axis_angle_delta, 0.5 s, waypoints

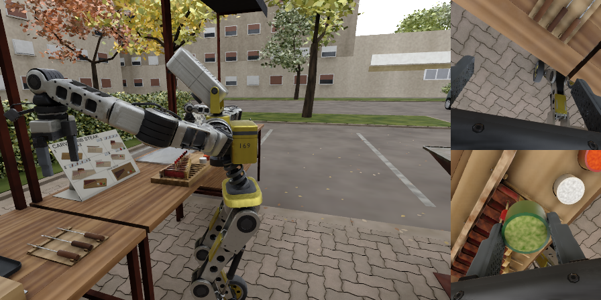R 202 -451 178, 0 0 -100, -89 -45 -1, 47. L 464 419 323, 0 0 -100, 0 -100 0, 110. Base. Camera 68 1059 518, -5 -97 -26, -100 6 -1

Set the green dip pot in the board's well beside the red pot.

right position: -10.7 -13.5 -1.5; rotation: -0.15 0.10 -0.98 2.8; gripper: 4.2
left position: 0.0 0.0 0.0
base: 0.0 0.0 0.0
